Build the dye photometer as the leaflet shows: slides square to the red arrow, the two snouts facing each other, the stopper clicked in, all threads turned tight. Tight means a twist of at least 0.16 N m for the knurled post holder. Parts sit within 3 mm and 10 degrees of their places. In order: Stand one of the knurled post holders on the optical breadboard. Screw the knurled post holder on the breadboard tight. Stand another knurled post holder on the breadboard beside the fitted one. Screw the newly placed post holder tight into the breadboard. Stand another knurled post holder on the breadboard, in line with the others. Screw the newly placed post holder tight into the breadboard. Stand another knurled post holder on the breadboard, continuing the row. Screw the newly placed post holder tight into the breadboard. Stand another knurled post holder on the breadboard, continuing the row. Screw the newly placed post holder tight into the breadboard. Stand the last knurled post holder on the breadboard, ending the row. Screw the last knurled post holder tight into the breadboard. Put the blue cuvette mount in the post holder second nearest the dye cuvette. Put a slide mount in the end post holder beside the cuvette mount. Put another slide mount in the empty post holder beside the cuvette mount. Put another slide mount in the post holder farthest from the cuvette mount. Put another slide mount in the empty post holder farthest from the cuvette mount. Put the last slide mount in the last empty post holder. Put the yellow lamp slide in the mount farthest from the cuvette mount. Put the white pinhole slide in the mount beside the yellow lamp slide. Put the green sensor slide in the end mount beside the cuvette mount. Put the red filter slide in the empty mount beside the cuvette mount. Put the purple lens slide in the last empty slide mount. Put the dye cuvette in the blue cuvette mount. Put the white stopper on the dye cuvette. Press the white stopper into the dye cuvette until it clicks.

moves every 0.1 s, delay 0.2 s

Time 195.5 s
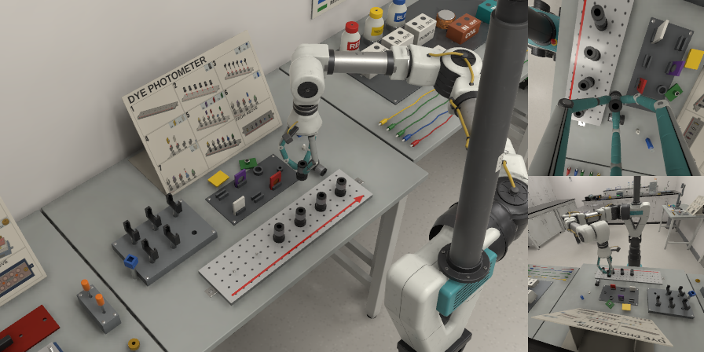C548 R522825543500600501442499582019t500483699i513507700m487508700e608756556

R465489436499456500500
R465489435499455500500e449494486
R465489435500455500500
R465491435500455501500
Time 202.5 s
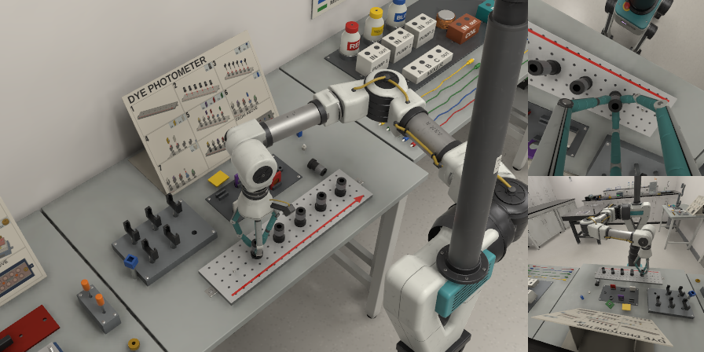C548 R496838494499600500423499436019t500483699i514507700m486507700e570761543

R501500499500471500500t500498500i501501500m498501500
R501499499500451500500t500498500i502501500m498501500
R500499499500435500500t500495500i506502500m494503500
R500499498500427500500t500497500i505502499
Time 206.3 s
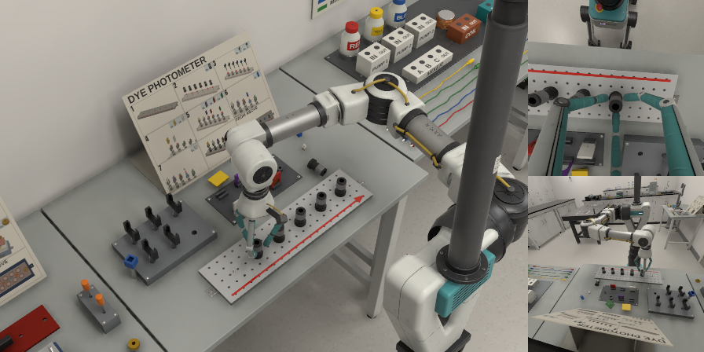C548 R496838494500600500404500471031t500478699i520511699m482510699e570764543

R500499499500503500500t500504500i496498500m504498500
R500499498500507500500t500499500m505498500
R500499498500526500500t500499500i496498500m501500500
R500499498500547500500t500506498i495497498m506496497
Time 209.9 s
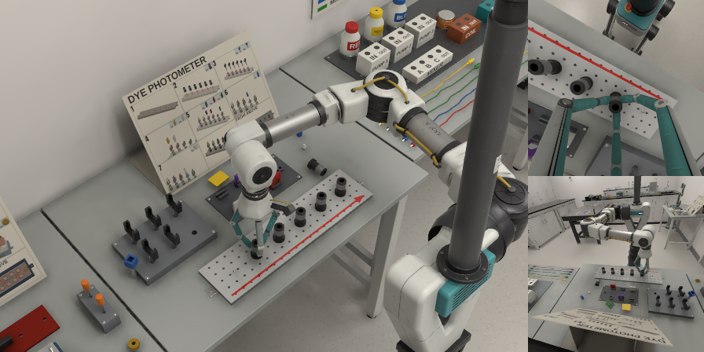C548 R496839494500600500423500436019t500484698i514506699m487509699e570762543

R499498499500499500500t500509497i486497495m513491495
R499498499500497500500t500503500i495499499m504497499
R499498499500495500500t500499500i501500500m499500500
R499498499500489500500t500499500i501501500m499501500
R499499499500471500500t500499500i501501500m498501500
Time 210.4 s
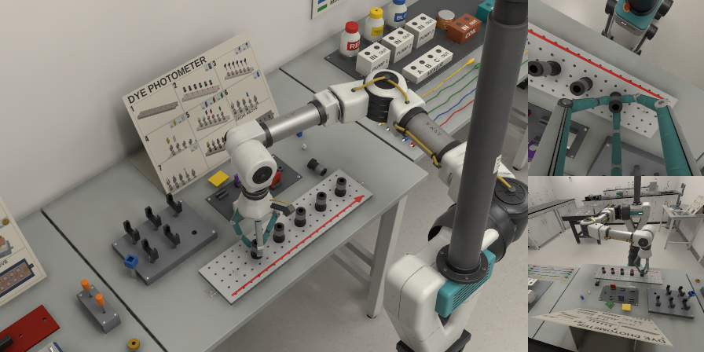C548 R496839494500600500423500436020t500483699i514507699m486509700e570762543

R500499499500451500500t500498500i501501500m498501500
R500499499500435501500t500497500i503502500m497502500
R500499499500428501500t500497499
R500500499500425500500t500498500i503502500m497501500
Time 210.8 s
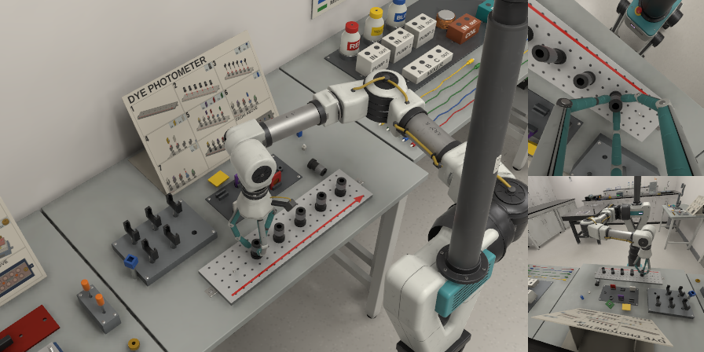C548 R496838494500600500449500414025t500480699i516508699m484511700e570762543

R500500499500424500500i502502500
R500500498500423500500t500499501i501502500m498500500
R500499498500423500500
R501499498500423501500e501498500
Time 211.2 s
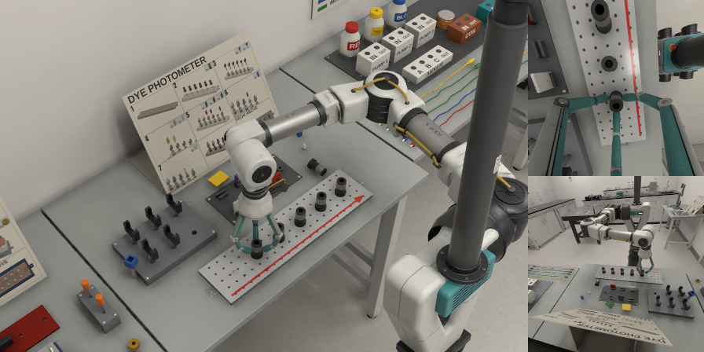C548 R496839494500600499527499404032t500478699i520510699m481512700e570763543

R500499499500424501500
R500499499500424501500
R500499499500424500500
R500499499500423500500
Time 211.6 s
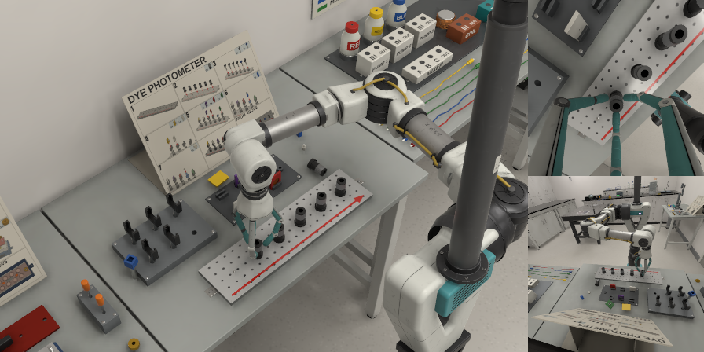C548 R496838494500600500589500455034t500477700i520511699m480512700e570762543

R500499499500423500500
R500499498500423500500
R500499498500424500500
R500499498500424500500
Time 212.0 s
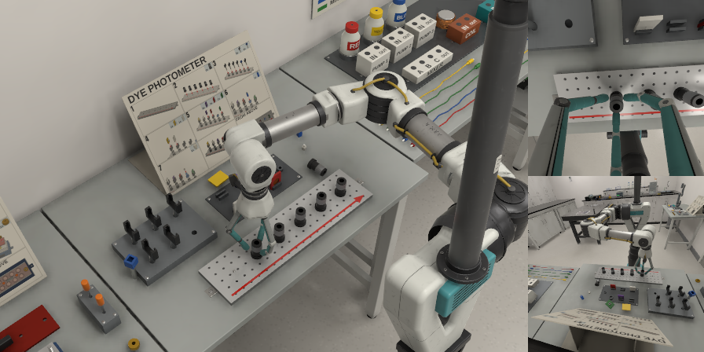C548 R496839494500600500593500536034t500477700i520511699m480512700e570763543

R500499499500424500500
R500499499499423500500
R500499499499423500500
R500499499499423500500
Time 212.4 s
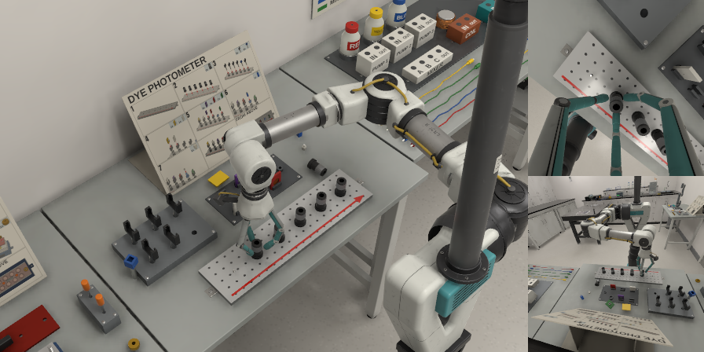C548 R496839494500600500537499593034t500477700i520511699m480512700e570763543

R500499499500424501500
R500499498500424501500
R500499498500424500500
R500499499500423500500e501498501
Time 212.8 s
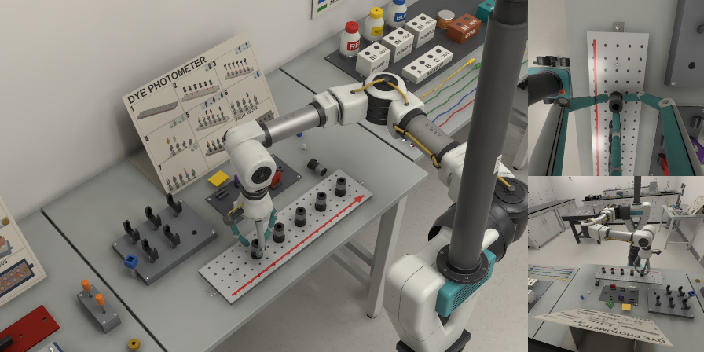C548 R496839494500600500456500590034t500477700i520511699m480512700e570764543

R500499499500423500500
R500499499500423500500
R500499499500427500500
R500499499500447500500
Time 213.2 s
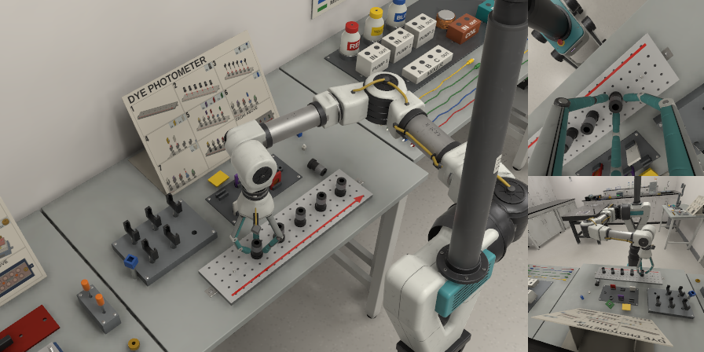C548 R496839494500600500404500528034t500477700i520511699m480512700e570763543

R500499499500469500500
hold
hold
hold
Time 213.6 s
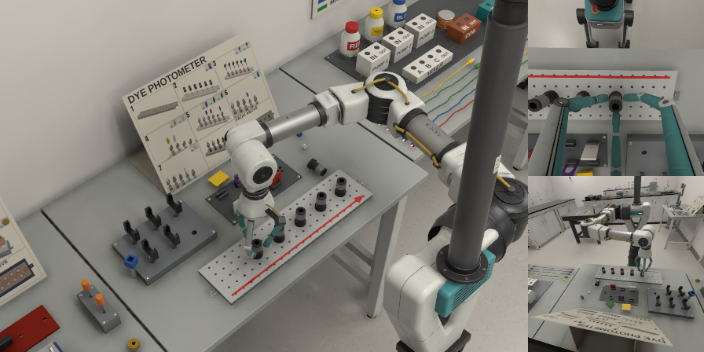C548 R496839494500600500404500473034t500477700i520511699m480512700e570763543

hold
Rt500503500i498499500m503498500
R500499498500501500500t500505500i496498500m505497500
R500499498500502500500t500505500i496498500
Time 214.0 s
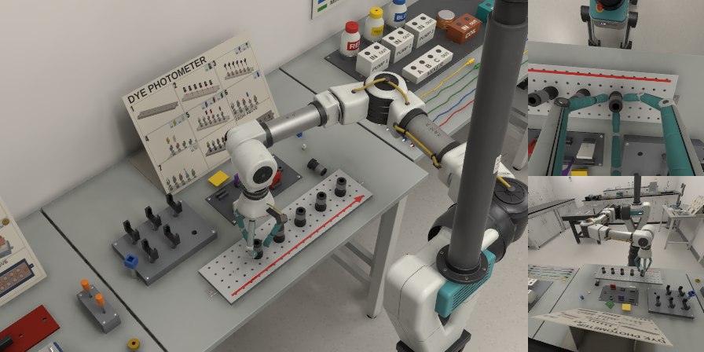C548 R496839494500600500404500471032t500478700i520511699m481512700e570763543

Rt500505500i496498500m505497500
R500499499500503500500t500501500i496498500m505497500
R500499499500507500500i496498500m501499499
R499499499500526500500i500500501
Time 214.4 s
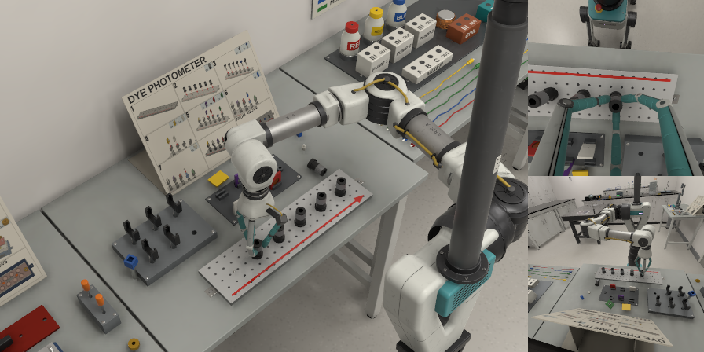C548 R496838494500600500404500472022t500482700i515509699m485509700e570763543

R500499498500548500500t500507498i494497498m508495497
R500499499501565500500t500512496i489494495m514491495
R500499498501572499500i487494495
R500499498500575499500i487495495
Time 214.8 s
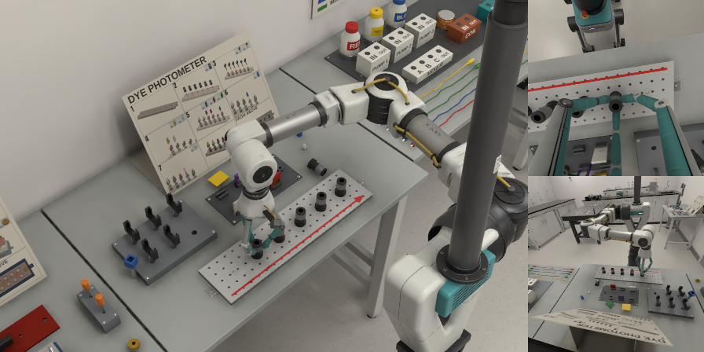C548 R496839494500600500401500512020t500483699i515507699m487509699e570764543

R499499498500576500500e500498500
R500499499500577500500m511490496
R500498499501577500500i487496496
R500498498501577500500
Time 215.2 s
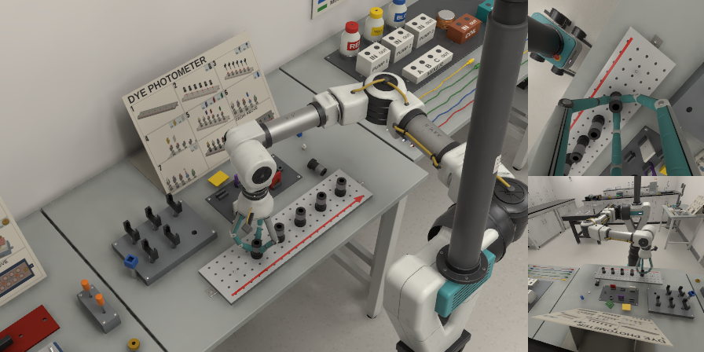C548 R496839494500600500441500581019t500484699i514507699m487509699e570763543

R500499498501577500500
R500499498500577500500
R500499499500577500500
R500498499500577500500i486496495m512489495
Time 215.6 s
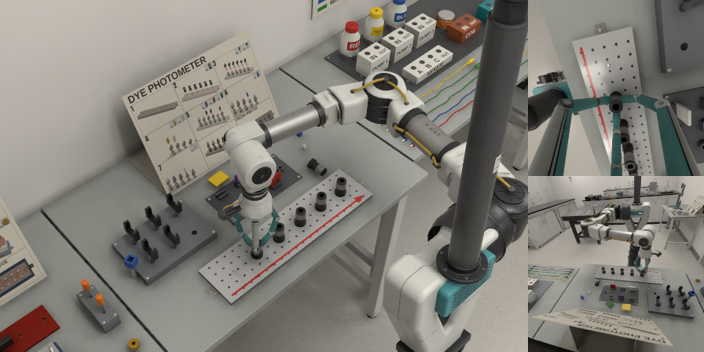C548 R496839494500600500520500598019t500484699i514507699m486509699e570763543

R500498498501577500500
R500498498501577500500
R500498498501577500500e500498500
R500498498500577500500i485495495m512488495
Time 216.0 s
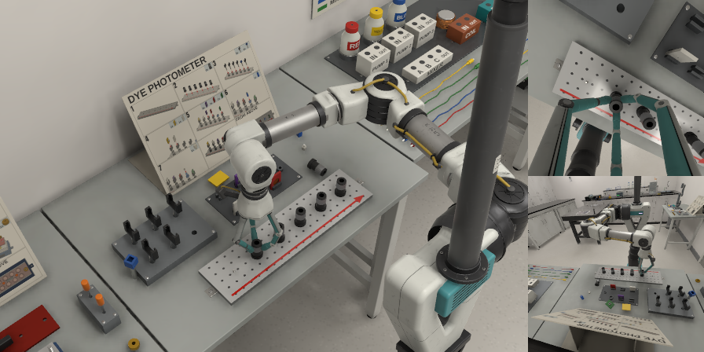C548 R496839494500600500586500551019t500484699i514508699m486509699e570763543

R500498498500577500500t500511497i483494494m514487494
R500498498500577500500t500512496i481494492m516486493
R500498498501577500500t500513496i480493492
R500498498501577500500
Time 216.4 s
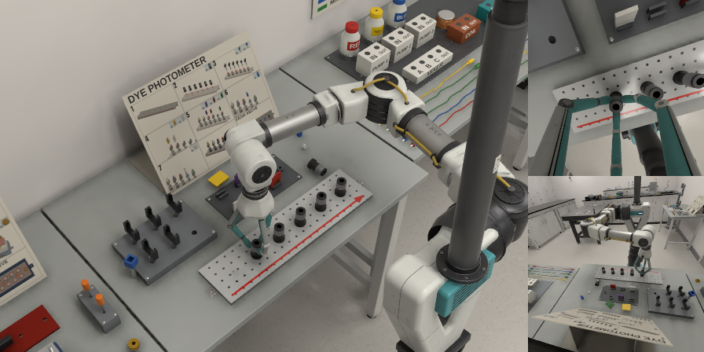C548 R496839494500600500595500470019t500484699i514508699m487509699e570763543

R499498498501577500500
R499498498500577500500i480494493e502497501
R499498498500577500500
R499498498500577500500
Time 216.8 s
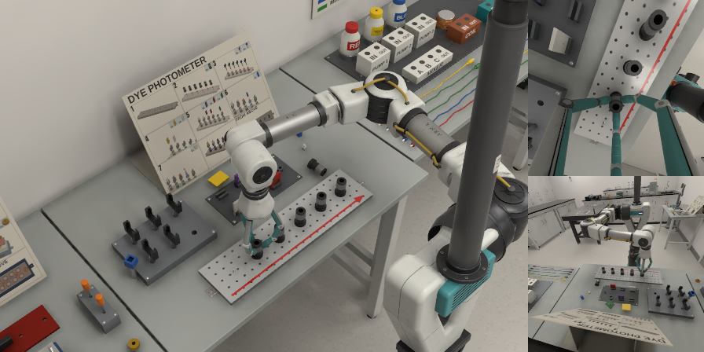C548 R496839494500600500542500409019t500484699i514507699m487509699e570763543

R499498498500577500500
R499498498500577500500
R499498499500573500500
R499498499500554500500
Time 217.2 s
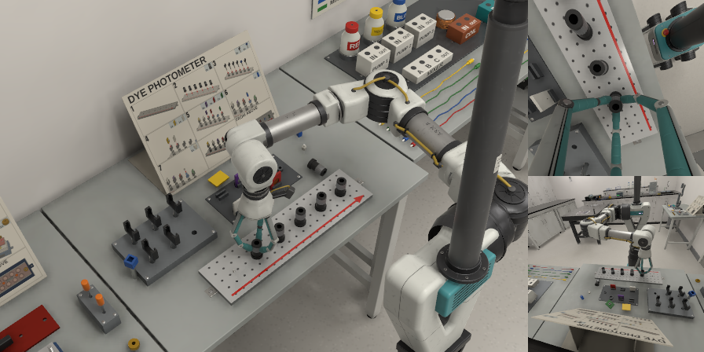C548 R496839494500600500461500408019t500484699i513507699m486508699e570762543

R499498499500532500500
hold
hold
hold
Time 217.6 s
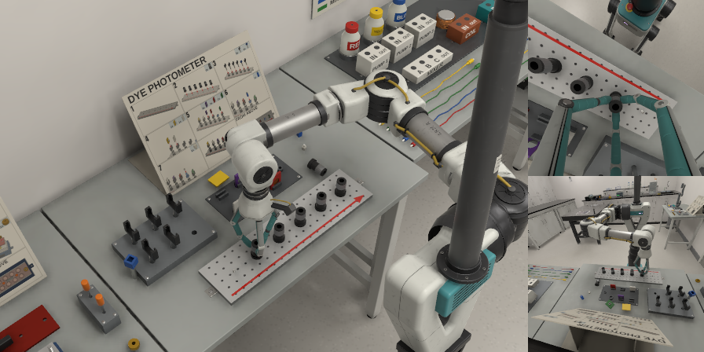C548 R496839494500600500423499436019t500484699i513507699m486508699e570762543

hold
R499498499500498500500t500510497i485496495m513491495
R499498499500497500500t500503499i495499498m504497498
R499498499500495500500t500499500i501500500m499500500
R499498499500490500500t500499500i501501500m499501500
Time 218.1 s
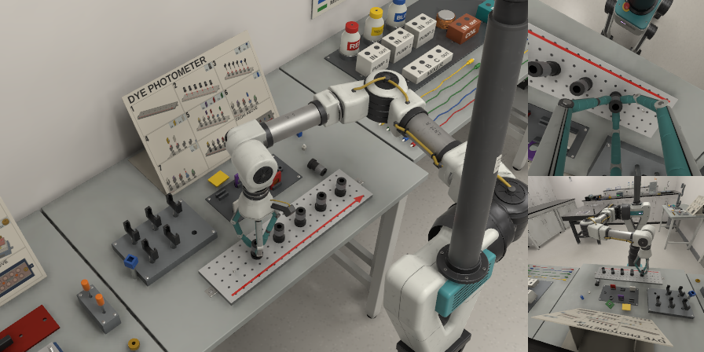C548 R496839494500600500423499436019t500484699i513507699m486508699e570762543

R499498499500471500500t500499500i501501500m498501500
R500499499500451500500t500499500i501501500m498501500
R500499499500435500500t500496500i504503500m495503500
R500500499501428500500t500495500i504503500
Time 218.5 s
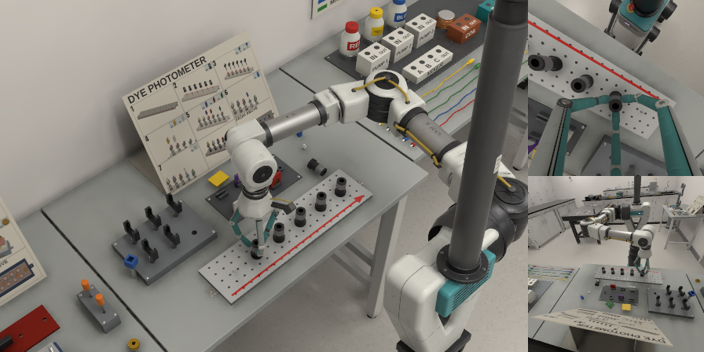C548 R496838494500600499435499424024t500481699i515509699m484509700e570762543

R500500499501425500500t500497500i504502500
R500500498500424500500
R500499498500424500500
R500499499500424500500e500499500
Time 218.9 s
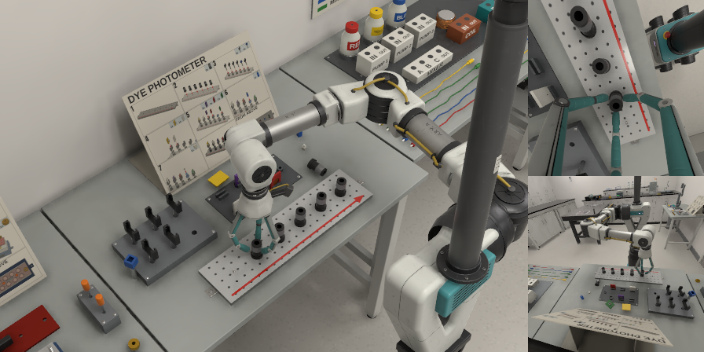C548 R496839494500600500506500400034t500476699i520511699m479512700e570763543

R500499499500424501500
R500499499500424500500
R501499498500424500500
R500499499500428500500
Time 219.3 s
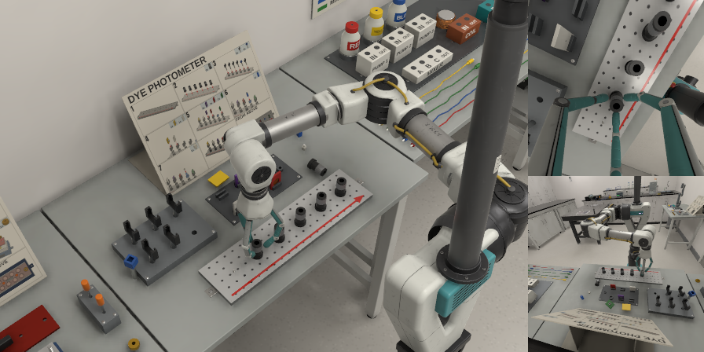C548 R496839494500600500578500437034t500476699i520511699m479512700e570763543

R500499498500447500500
R500499499500469500500
hold
hold
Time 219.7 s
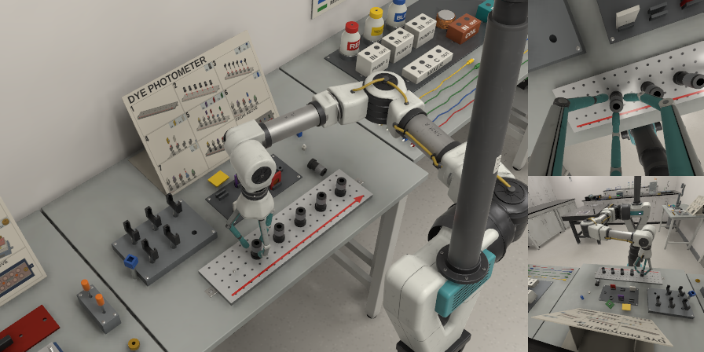C548 R496839494500600500600500503034t500476699i520511699m479512700e570763543

hold
hold
Rt500503500i498499500m503499500
R500499498500501500500t500505500i496498500m505497500
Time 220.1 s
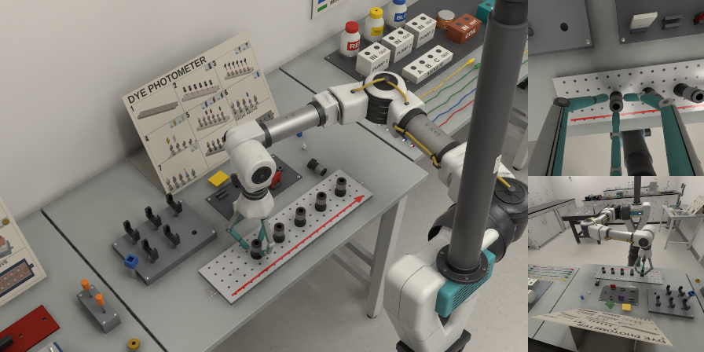C548 R496839494500600500600500510034t500477699i520511699m479512700e570763543

R500499498500502500500t500505500i496498500
Rt500505500i496498500m504497500
R500499499500503500500t500505500i496498500m505497500
R500499499500506500500t500501500i496498500
R500499499500522500500t500504498i495497498m505497498
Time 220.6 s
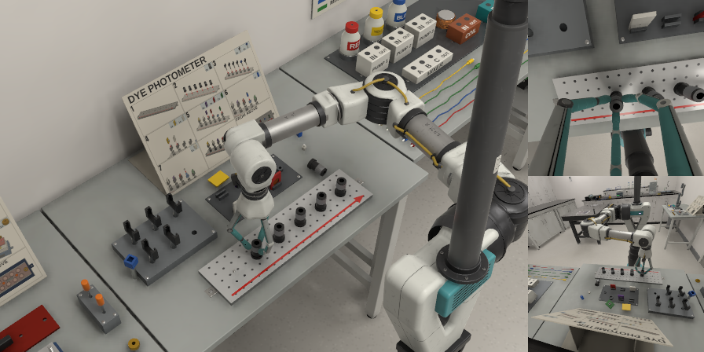C548 R496839494500600500600500508023t500483700i516509699m485509700e570763543

R500499499500540500500t500514495i484491493m516491493
R500499499500555500500t500523491i473485487m527484487
R500499499501561500500t500525490i469484485m530482485
R500498499501564500500t500517494i477489491m521486491e500497500
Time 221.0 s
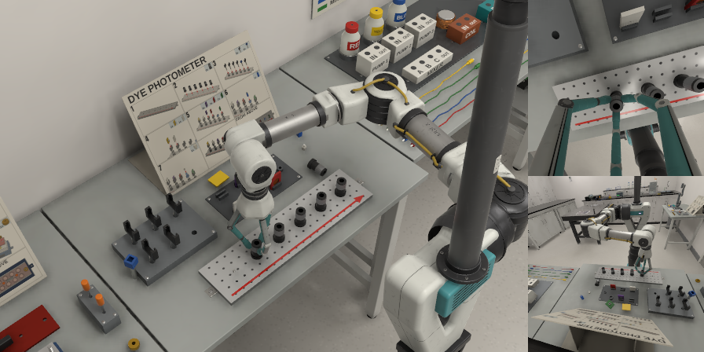C548 R496839494500600500598500482019t500484699i515507699m487508699e570763543

R501498499501564500500t500517494i476488490m521486490
R501498499500565500500t500519493i475487489m524486489
R501498498500564500500i474486489
R500498498500565500500t500520493m525486488
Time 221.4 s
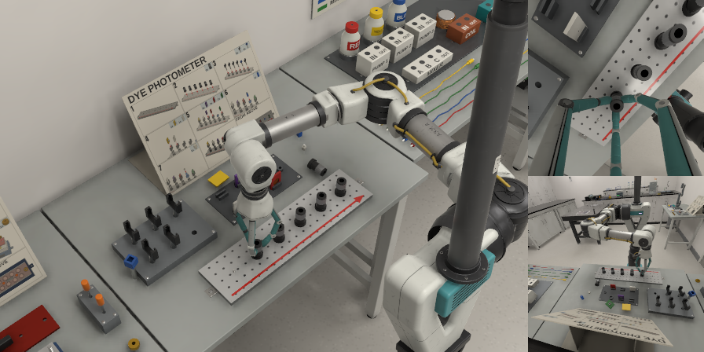C548 R496839494500600500565500424018t500485698i514508699m487507699e570762543

R500498498500561499500t500522492i471484487m528484487
R501498498500545499500t500523491i469484485m529483485
R501498498500526500500i467487485m527480485
Ri466491486m525477486
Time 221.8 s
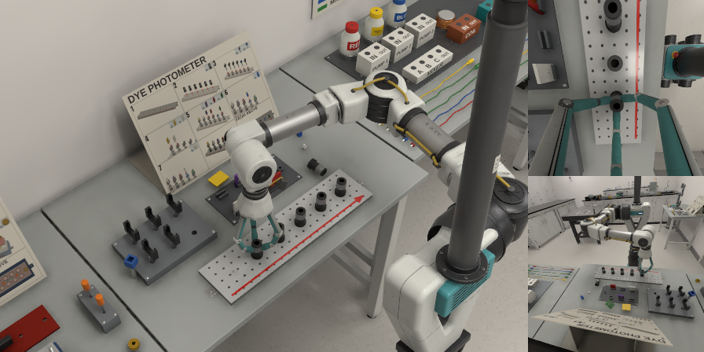C548 R496839494500600500502500400018t500485698i516505699m489510699e570763543

hold
R500498497i465494486m523474486
hold
R500498497500501500500i464495486m523473486
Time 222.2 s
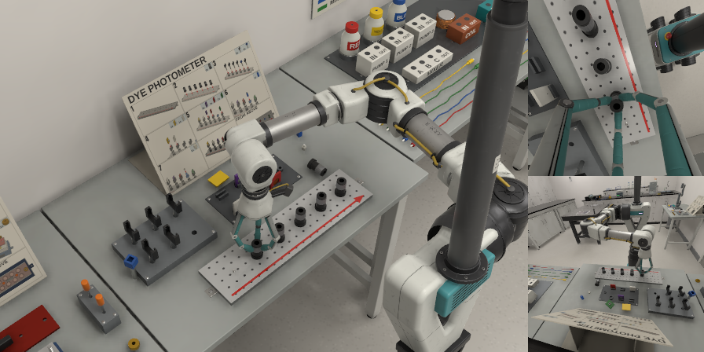C548 R496839494500600500487500401018t500486698i516503699m490511699e570763543

R500498498500509500500
R500498498500516500500i463496486m523472486
R500498498500515500500
R500498498500510500500i463497485m523471485
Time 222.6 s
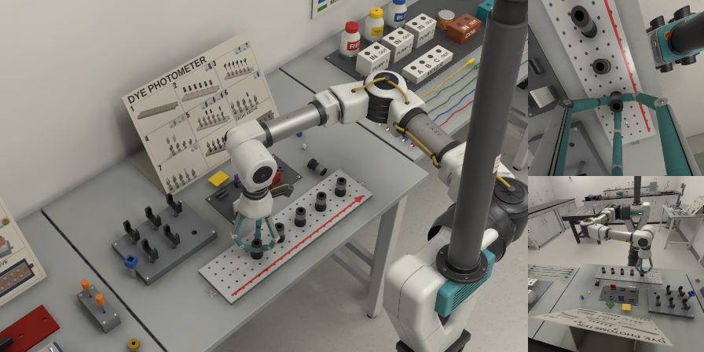C548 R496839494500600500483500402018t500486698i516504699m489510699e570763543

hold
Rt501522492i462499485m522470485
hold
Rt501522492i462500485m522469484
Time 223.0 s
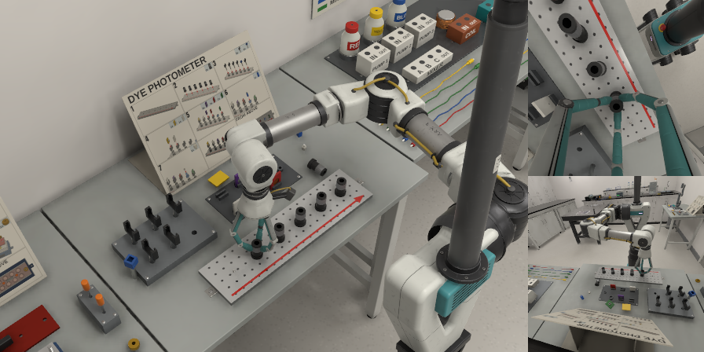C548 R496839494500600500472500404017t500486698i515504699m489510699e570763543

Rt501517495i473493490m521482490
Rt500506498i490500497m506492497
Rt500499500i501500500m499500500
Ri501501500m499500500
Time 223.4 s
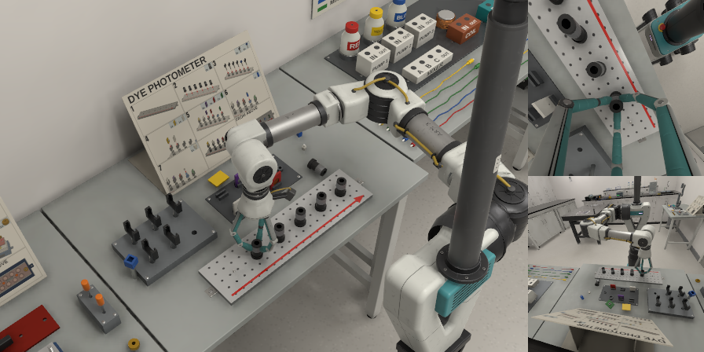C548 R496839494500600500472500404020t500484699i516504699m488511699e570763543

R500498498t500499500i501502500m498501500
Rt500499500i501502500m498501500
Rt500495500i504504500m494503500
Rt500489500i506507500m491503500
Rt500491500
Rt500496500i503504500m495500500
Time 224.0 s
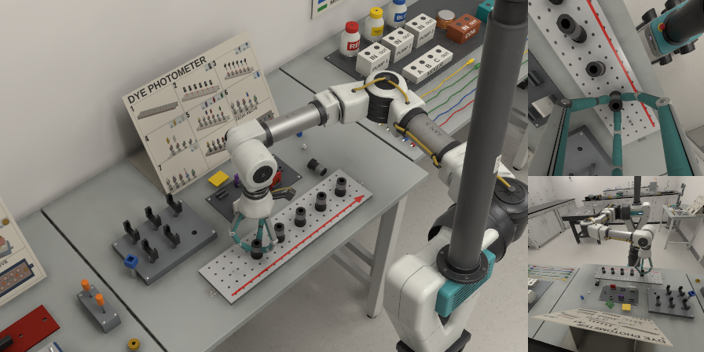C548 R496838494500600500472499404030t500479699i520507699m483513699e570763543

Ri501502500
hold
R500496499
R500483500500498500500
R502470503500493499500
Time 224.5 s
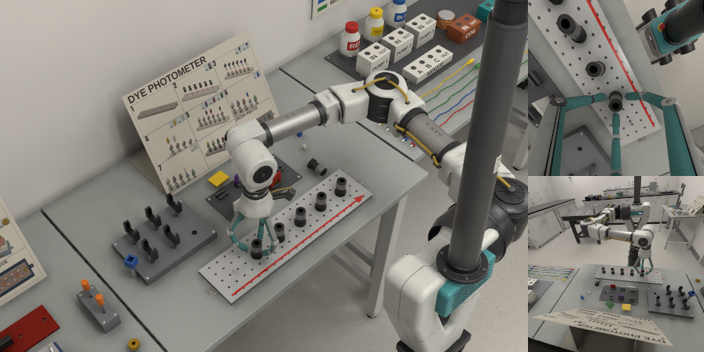C548 R496838494500600500471499404042t500473699i524513699m476514699e570763543

R507470512499478499500
R513478521497462498500
R518490530496449498500
R520497534495442498500
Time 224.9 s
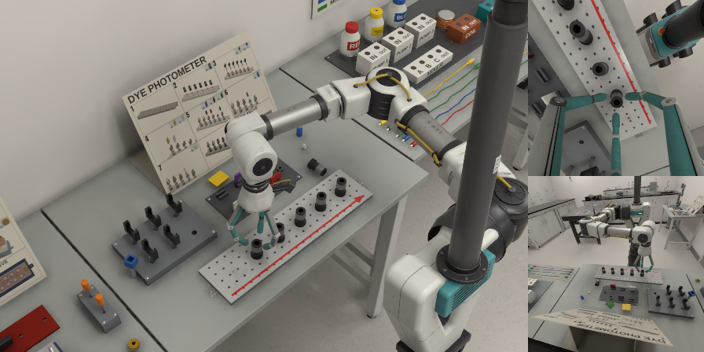C548 R497831496500600499483499401042t500473699i524513699m476514699e573759545

R520500535495439498500e528504513
R520500535494439499500
R520500535494439500500
R521500534493439500500
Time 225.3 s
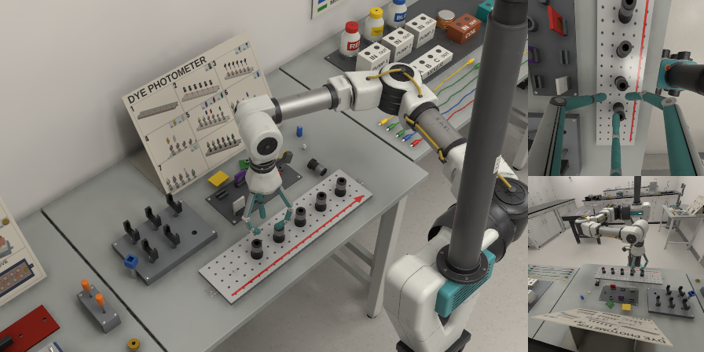C548 R503830507504600495543494410042t500473699i524513699m476514699e582760549

R521501535492439501500
R521501534492439501500
R521501535491439502500
R520501535491439503500
